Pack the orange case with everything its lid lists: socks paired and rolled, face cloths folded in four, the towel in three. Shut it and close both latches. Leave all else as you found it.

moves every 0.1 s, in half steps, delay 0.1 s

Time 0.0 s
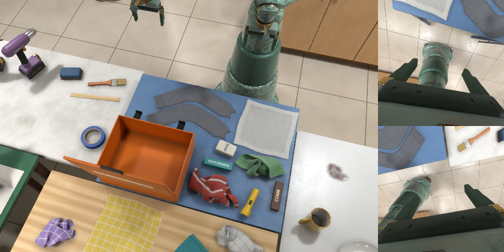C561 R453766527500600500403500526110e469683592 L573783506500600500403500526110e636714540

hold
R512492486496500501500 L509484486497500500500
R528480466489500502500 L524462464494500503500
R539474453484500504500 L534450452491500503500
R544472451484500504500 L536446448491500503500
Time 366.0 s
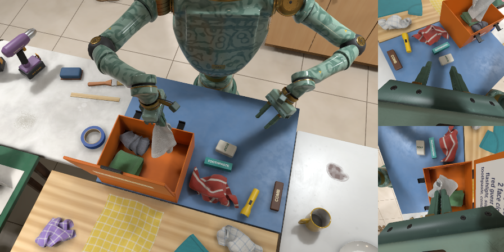C561 R474751393517598496481500402004e421720448 L566785410439571467451499587046e656749474

R518432522 L480478513494524517500
R518432522500496500500 L481478515492526515500
R518432522500494500500 L481478515491524517500
R520436525501494499500 L481480515492524518500
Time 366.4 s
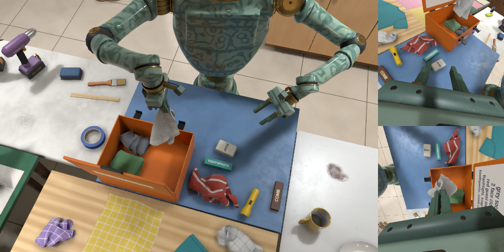C561 R478735397517599497484500401004e423710448 L562780413425561476469499595046e656749475

R534458528501494499500 L483482514495522518500
R548484534500494500500 L485484514498520515500
R557494537500494500500 L485484514498518515500
R558494539500494500500 L485484514498518515500
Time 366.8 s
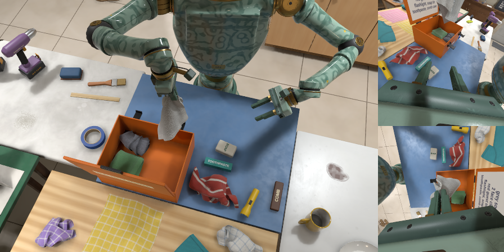C561 R487728404517599498488500401004e425702447 L558776415414550487485499599046e655751475

R555492539500494500500 L485484514498518515500
R555494539501494499500 L485484514498518515500
R557494537501494499500 L485486514498518515500
R551494534500494500500 L488486514499516514500
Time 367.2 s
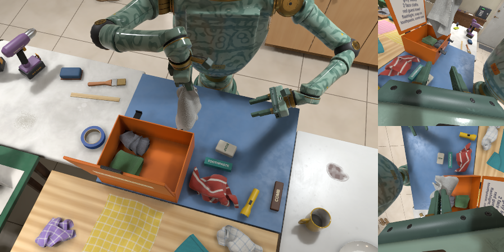C561 R500727412517599499492500400004e430699445 L555773418408539499499500600046e653755474

R532496522 L494490508500510508500
hold
R499498501500498497500
hold
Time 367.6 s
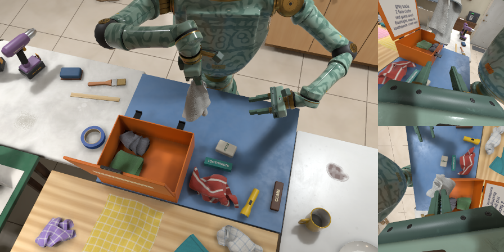C561 R505726416517599499494500400004e434697444 L554771420406534505505500600046e651758473

L499500501
hold
B497499497
B486497485
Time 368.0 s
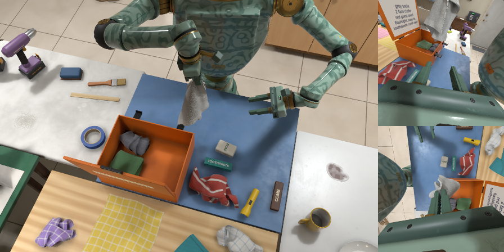C561 R505726416518598499494500400004e433697444 L553771420406534505505500600046e651758473

B471495470
B458493457
B452491451
B453492452
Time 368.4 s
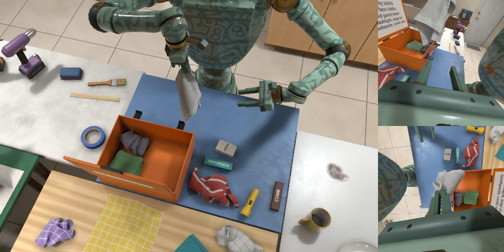C561 R493726434518598498485500401004e426697464 L541771432407534514515500599046e645758475

B461493460
R504502493501500501500 B474495473
hold
hold
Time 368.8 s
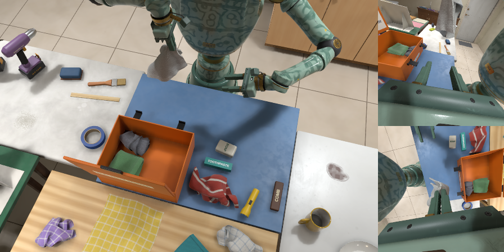C561 R483726454517598495475500403004e418698494 L531771448409534524526501597046e637758479

hold
hold
hold
hold
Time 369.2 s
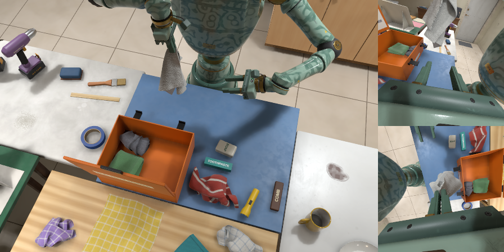C561 R483726452517598496475500403004e419697494 L531771446409534524525500597046e637758478

hold
hold
hold
hold
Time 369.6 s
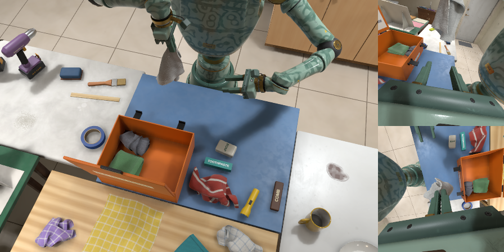C561 R483726452517598496475500403004e419697494 L531772446409534524525500597046e637758479

hold
hold
hold
hold
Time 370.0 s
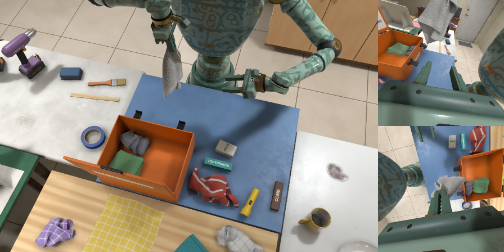C561 R483726452517598496475500403004e419697494 L531771446409534524525500597046e637758479

hold
hold
hold
hold
